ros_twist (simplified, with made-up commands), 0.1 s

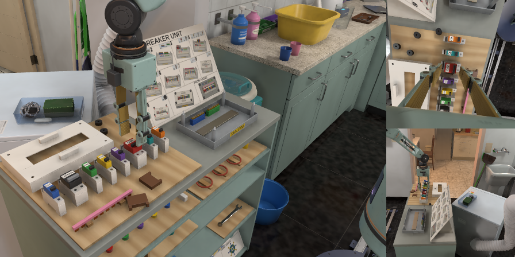R 727 516 950, 0 0 -100, -100 0 0, 62. Base. Camera 85 1038 1511, 52 -65 -55, -75 -65 6

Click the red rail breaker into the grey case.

twist: {linear: {x: 0.001, y: -0.001, z: -0.041}, angular: {x: 0.00, y: 0.00, z: 0.00}}
gripper: {position: 0.062}
cmd_vel: {linear: {x: 0.000, y: 0.000}, angular: {z: 0.00}}
